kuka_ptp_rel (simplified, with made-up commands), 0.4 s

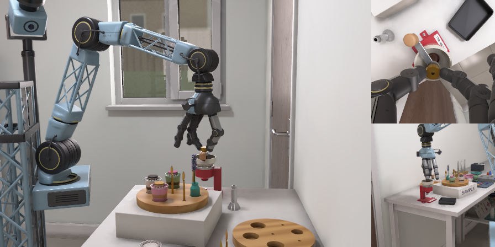R joints 27 16 -13 93 4 71 -163, 562 -377 177, 1 0 -100, -54 84 0, 21, tips 0 -23 175, 30 97 176, 0 21 177, -30 95 176. Torso joints 303. Camera 222 -1555 417, 23 96 -14, 97 -23 -1

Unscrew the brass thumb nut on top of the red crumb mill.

PTP_REL {A1 0.69, A2 0.12, A3 0.77, A4 -0.30, A5 -0.20, A6 0.43, A7 -5.69}
GRIP(25.2)
SET_thumb({thumb_x 0.0, thumb_y -6.0, thumb_z 1.1})
SET_middle({middle_x 0.0, middle_y 7.9, middle_z 2.1})
